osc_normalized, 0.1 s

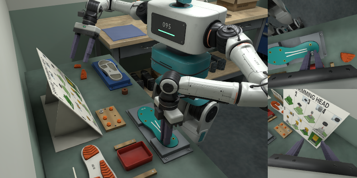R 437 -302 193, 54 19 -82, 34 -94 0, 76. L 386 258 42, 0 0 -100, 31 95 0, 16. Base. Camera 873 688 702, -51 -65 -55, -78 62 -1

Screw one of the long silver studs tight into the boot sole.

[0.000, 0.000, 0.000, 0.000, 0.000, 0.000, -0.19, 0.000, 0.002, -0.001, 0.003, -0.004, -0.182, 0.60, 0.000, 0.000, 0.000]
